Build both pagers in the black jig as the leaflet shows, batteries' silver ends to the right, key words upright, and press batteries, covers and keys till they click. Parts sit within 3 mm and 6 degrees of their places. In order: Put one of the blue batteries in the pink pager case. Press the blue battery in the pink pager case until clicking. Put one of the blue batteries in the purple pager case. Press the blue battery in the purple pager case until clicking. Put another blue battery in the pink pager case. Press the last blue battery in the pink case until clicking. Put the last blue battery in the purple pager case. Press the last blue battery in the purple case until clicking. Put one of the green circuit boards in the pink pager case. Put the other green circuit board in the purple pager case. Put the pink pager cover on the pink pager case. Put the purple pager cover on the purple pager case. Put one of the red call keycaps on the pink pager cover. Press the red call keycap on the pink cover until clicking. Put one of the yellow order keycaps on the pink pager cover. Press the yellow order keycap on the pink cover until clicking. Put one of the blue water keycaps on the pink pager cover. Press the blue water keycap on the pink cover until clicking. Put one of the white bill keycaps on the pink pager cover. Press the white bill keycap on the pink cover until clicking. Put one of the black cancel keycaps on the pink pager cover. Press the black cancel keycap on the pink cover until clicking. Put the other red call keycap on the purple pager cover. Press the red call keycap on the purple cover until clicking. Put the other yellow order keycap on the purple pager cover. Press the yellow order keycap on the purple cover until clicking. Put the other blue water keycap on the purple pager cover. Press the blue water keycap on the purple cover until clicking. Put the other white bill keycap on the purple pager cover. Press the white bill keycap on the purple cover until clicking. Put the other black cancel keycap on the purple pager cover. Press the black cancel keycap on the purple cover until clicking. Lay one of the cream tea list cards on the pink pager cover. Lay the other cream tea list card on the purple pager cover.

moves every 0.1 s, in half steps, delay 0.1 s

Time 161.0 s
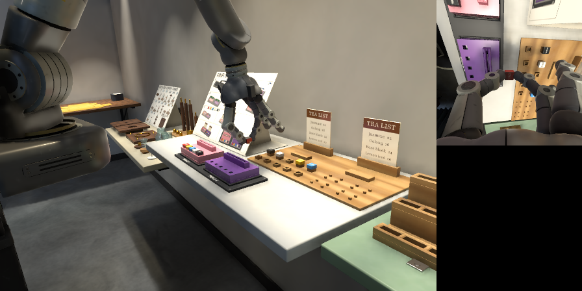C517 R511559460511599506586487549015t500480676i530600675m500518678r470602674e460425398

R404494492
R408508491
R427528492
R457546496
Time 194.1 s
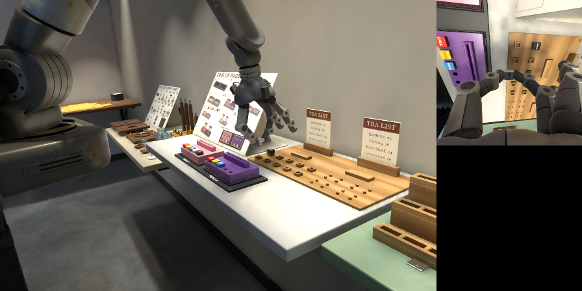C517 R521561460512599506586487549015t500479676i530603673m500518678r470603673e467431398

R415496437i500495503r500496502
R415500435
R419502434499502502500e433466475
R442518448
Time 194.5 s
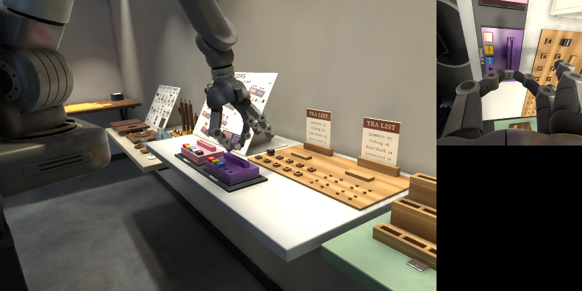C517 R502560446512599506586487549015t500479676i530598676m500518678r470597676e450420393

R472538466r500499500
R494544485
R501536496501500502500
R500520500i500501499r500498501
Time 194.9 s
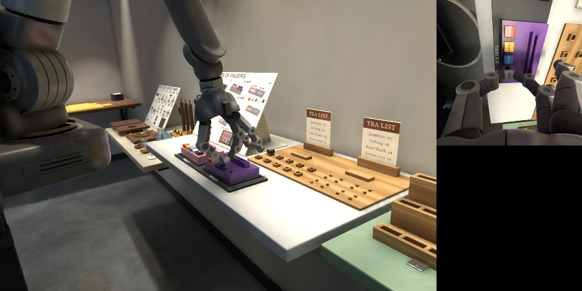C517 R496567440511599506587488548015t500479676i530597676m500518678r470596676e448419391

R500508500
R500502500
Ri500498500
hold
hold
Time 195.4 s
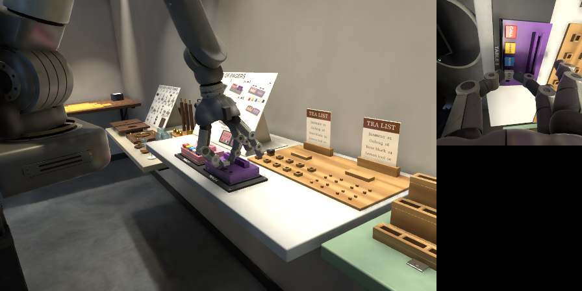C517 R496569440511599506587488548015t500479676i530596676m500518678r470594677e451420392

R500502500499500502500
R501506502
R502508501499500502500
R502508501499500502500
R501508502
